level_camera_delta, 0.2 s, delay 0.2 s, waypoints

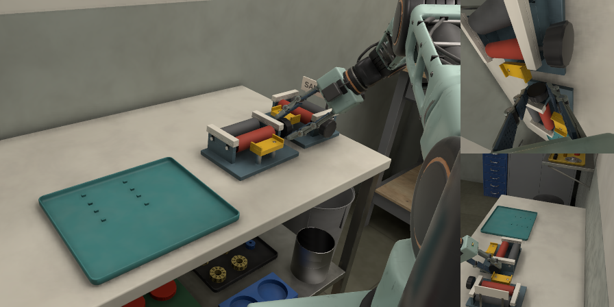R 186 454 965, -65 72 22, 51 64 -58, 47. Camera 517, 4 50 87, 100 -7 0

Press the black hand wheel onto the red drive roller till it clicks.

R502499500499499501521
